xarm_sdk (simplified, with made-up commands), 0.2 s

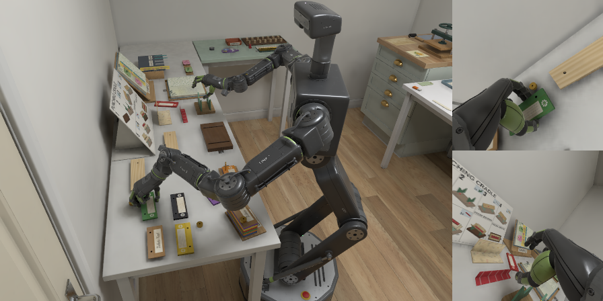R 523 -380 172, 64 -20 -74, 70 -23 67, 60, tips 15 10 124, 24 84 126, 7 84 125, -10 41 66, -21 39 60. L 606 261 27, -1 0 -100, -92 -39 1, 50, tips 15 -13 124, 24 -79 125, 6 -79 125, -10 -41 59, -22 -40 53. Base. Camera 206 1108 927, 10 -80 -60, -99 -13 1
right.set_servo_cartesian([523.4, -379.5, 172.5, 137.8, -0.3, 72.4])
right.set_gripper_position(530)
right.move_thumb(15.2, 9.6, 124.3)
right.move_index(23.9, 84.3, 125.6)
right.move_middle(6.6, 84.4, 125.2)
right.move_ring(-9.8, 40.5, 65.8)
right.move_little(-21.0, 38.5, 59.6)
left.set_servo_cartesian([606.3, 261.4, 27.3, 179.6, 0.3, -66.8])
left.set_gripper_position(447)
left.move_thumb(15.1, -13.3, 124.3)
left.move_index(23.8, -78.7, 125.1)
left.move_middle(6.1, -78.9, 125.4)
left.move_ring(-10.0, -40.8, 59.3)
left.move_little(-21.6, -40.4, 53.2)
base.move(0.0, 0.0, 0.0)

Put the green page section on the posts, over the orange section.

right.set_servo_cartesian([523.1, -379.7, 172.5, 137.8, -0.3, 72.4])
right.set_gripper_position(528)
right.move_thumb(15.2, 9.7, 124.3)
right.move_index(23.8, 84.5, 125.6)
right.move_middle(6.5, 84.0, 125.2)
right.move_ring(-9.9, 40.5, 65.9)
right.move_little(-20.7, 38.6, 59.6)
left.set_servo_cartesian([605.2, 261.4, 59.0, 179.6, 0.3, -66.9])
left.set_gripper_position(317)
left.move_thumb(15.7, -18.6, 123.4)
left.move_index(22.9, -75.5, 125.7)
left.move_middle(6.1, -76.9, 124.3)
left.move_ring(-10.2, -40.6, 59.9)
left.move_little(-20.8, -40.5, 53.7)
base.move(-0.1, -0.1, 0.0)
